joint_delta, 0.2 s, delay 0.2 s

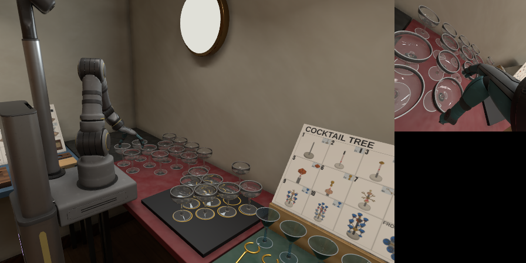R joints -55 12 5 127 -49 56 127, 316 228 954, 0 0 -100, 83 -55 0, 81, tips 13 -16 100, 17 95 100, 3 96 102. Torso joints 581. Base. Camera -242 -945 1447, 61 73 -31, 77 -64 2

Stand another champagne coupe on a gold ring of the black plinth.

R497525498504483482528500t500500500i500500500m500498501 B500500500
